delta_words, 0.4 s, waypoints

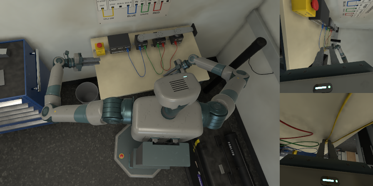R 320 1377 660, -69 69 -23, 32 0 -95, 13. L -195 1219 687, 90 32 29, 23 -93 30, 24. Base. Camera 1395, 8 93 35, 100 -8 0

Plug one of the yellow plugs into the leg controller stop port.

R left 17 up 50 away 6 cw 4 close 13 L right 0 tipaway 0 B500500500
